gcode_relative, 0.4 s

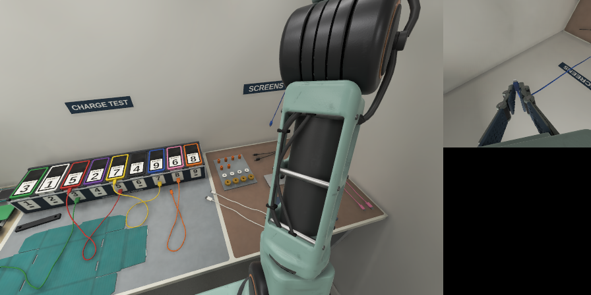R 582 -410 729, 72 -54 -45, -21 45 -87, 11. Base. Camera 2 114 699, 73 -19 -65, -25 -97 0

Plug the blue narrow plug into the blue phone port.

G91 G1 X0.0 Y0.0 Z0.0 A0.0 B0.0 C0.0 S0.0
